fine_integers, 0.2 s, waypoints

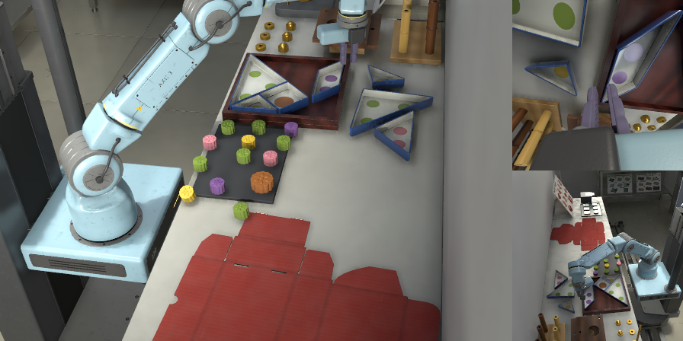R 580 360 82, 0 0 -100, -92 -38 0, 13. Camera 694 -1077 942, -19 75 -64, 98 20 -6
57974,36034,8167,26124,-17429,-69,1300

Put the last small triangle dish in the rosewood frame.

60423,37663,7573,25464,-18555,-83,1300
